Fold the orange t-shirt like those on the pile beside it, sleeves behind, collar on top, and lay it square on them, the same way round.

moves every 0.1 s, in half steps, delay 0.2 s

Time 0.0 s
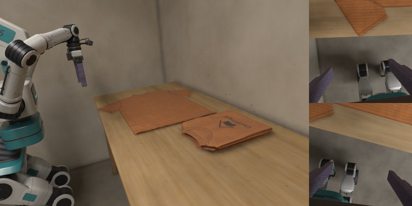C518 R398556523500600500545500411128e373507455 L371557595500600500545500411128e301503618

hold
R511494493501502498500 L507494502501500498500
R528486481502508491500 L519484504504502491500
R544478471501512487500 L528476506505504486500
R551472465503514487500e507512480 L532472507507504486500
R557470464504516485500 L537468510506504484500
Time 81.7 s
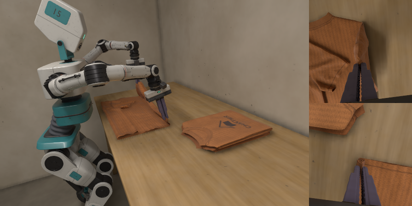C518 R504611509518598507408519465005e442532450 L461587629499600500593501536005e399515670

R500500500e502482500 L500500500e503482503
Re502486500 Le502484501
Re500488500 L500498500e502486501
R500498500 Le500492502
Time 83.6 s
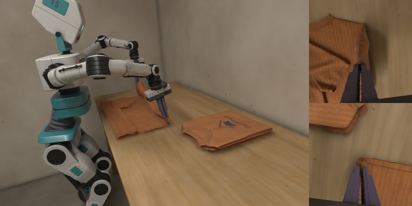C518 R505611511518598507409519464005e445526451 L460586630499600500593501536005e399508670

R492500469500506500500 L517500477500506500500 B500500518
R492500467500506500500 L519500477500506500500 B500500520
R491500463500508500500 L519500475500506500500 B500500521
R488498460500508500500 L520500473500508500500 B500500522
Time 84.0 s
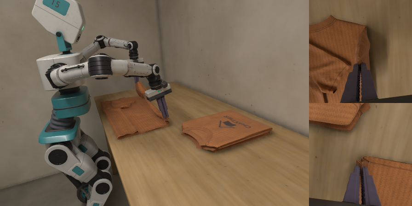C518 R505611512518598507409520463005e447526451 L459586631498600500593501537005e397508669

R488498458500508500500 L522500470500508498500 B500500523
R490500457500508500500 L524500470500508498500 B500500523
R489500455500510500500 L525498469500510500500 B500500524
R486500452500510500500 L527500467500510500500 B500500524
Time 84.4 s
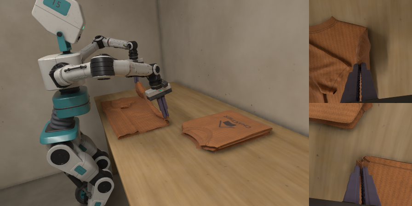C518 R506610514518598508410520462005e449527450 L459586632499600500592501538005e394508668

R486500452500508500500 L527500467500510500500e528496473 B500500524
R486500452498508500500 L527500467500510500500e528494471 B500500523
R488500449498510500500 L526500465500508498500 B500500523
R488500451500510500500 L527500467500508498500 B500500522
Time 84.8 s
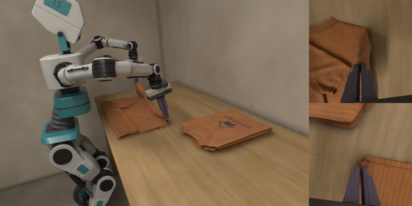C518 R506610514518598508410520462005e450529449 L458586632498600500592501538005e393508665

R489500453500510500500 L525498467500510500500 B500500521
R487500456500508500500 L523500468500510500500 B500500520
R487500456500508500500 L524500470500508500500 B500500519
R490500459500508500500 L522500472500508500500 B500500517
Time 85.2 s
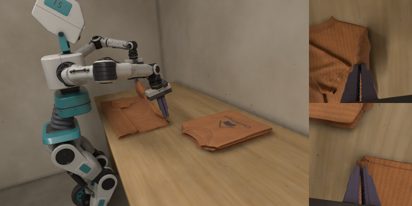C518 R506610514518598507410520462005e451531448 L459586632499600500592501538005e391508662

R491500461500508500500 L520500473500508500500 B500500515
R489500464500508500500 L519500475500506500500 B500500513
R490500467500506500500 L518500479500506498500 B500500512
R493500473498504500500 L516500482500506498500 B500500510
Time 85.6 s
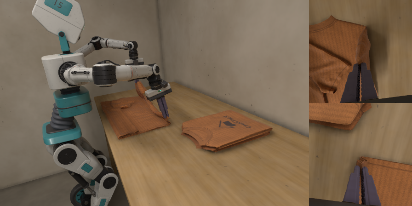C518 R506610513519598508409520463005e450534447 L459586631498600500593502537005e391509659

R494500477498504500500 L514500482500504500500 B500500508
R495500481500504500500 L511500485500504500500 B500500505
R496500483500504500500 L509500487 B500500503
R497500486 L506500492500502500500
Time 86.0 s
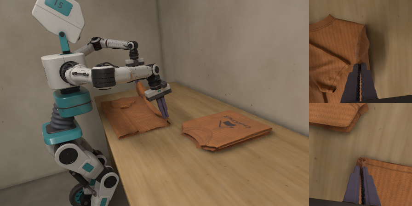C518 R505610511519598507409520464005e449536446 L460586630499600500593501537005e391510656

R498500490500502500500 L504500493
R499500494 L503500495500502500500
R499500496 L503498497
L502500500
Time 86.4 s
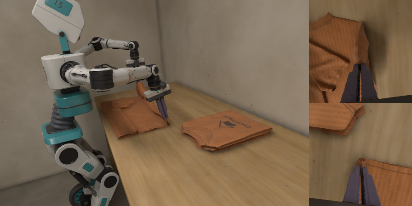C518 R504611508519598507408520465005e447537444 L461586628499600500594501535005e392510655

hold
hold
hold
L500500500
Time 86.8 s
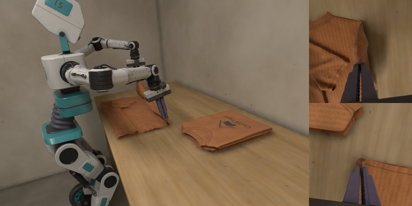C518 R504611508519598507408520465005e447537444 L462586628499600500594501535005e393510655

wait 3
R499498502501500498500 L487500499501500498500
R497498505503500495500 L477500497503498495500
R494498501502500493500 L468500493502498493500
R489500498502500493500 L462502489501500496500
R488502495504500493500 L457506484501500496500
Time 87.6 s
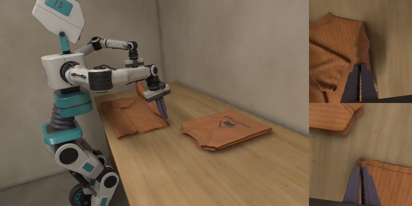C518 R504610508520598508409522466005e446537443 L459586628501600501594499535005e390509657

R486504495504500491500 L454512480501500494500
R484504494504500491500 L452516481502500493500
R485504496504500491500 L450518481502500493500
R486506493504500491500 L450524481502500493500
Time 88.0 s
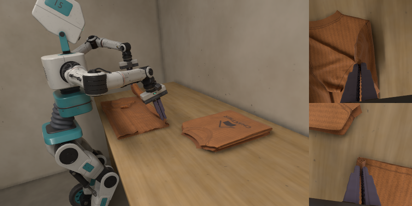C518 R502611508525596510410527466005e441540440 L452588625505600502593495536005e384506661

R484508494502500491500 L450528481502500493500e478488510
R486510495504500491500 L453534483502500493500
R486510495504500491500 L457536484502500493500
R488510495503500489500 L461540485502500493500
